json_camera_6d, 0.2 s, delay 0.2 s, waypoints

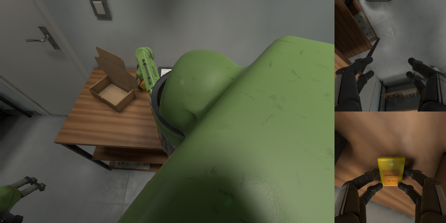R -168 -198 926, -21 36 91, -70 59 -39, 54, tips 18 -32 147, 18 38 147, -18 26 146, -18 -26 146. L -487 301 460, -23 44 87, -47 73 -50, 78, tips 18 47 146, 18 -47 146, -18 -47 146, -18 47 146. Base. Head -63 56. Camera 1481, 0 -56 -83
{"right": {"position": [-0.168, -0.198, 0.926], "rotation": [0.680, 0.722, -0.125, -0.702, 0.594, -0.393], "gripper": 0.054, "thumb": [0.018, -0.032, 0.147], "index": [0.018, 0.038, 0.147], "middle": [-0.018, 0.026, 0.146], "ring": [-0.018, -0.026, 0.146]}, "left": {"position": [-0.487, 0.301, 0.460], "rotation": [0.854, 0.519, -0.039, -0.468, 0.731, -0.496], "gripper": 0.078, "thumb": [0.018, 0.047, 0.146], "index": [0.018, -0.047, 0.146], "middle": [-0.018, -0.047, 0.146], "ring": [-0.018, 0.047, 0.146]}, "base": [0.000, 0.000, 0.000], "head": [-1.106, 0.980]}

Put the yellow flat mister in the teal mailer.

{"right": {"position": [-0.172, -0.196, 0.928], "rotation": [0.701, 0.672, -0.240, -0.702, 0.591, -0.397], "gripper": 0.071, "thumb": [0.018, -0.040, 0.147], "index": [0.018, 0.046, 0.147], "middle": [-0.018, 0.044, 0.146], "ring": [-0.018, -0.039, 0.147]}, "left": {"position": [-0.487, 0.301, 0.460], "rotation": [0.854, 0.519, -0.040, -0.468, 0.732, -0.495], "gripper": 0.079, "thumb": [0.018, 0.048, 0.146], "index": [0.018, -0.047, 0.147], "middle": [-0.018, -0.047, 0.146], "ring": [-0.018, 0.048, 0.146]}, "base": [0.000, 0.000, 0.001], "head": [-1.105, 0.980]}
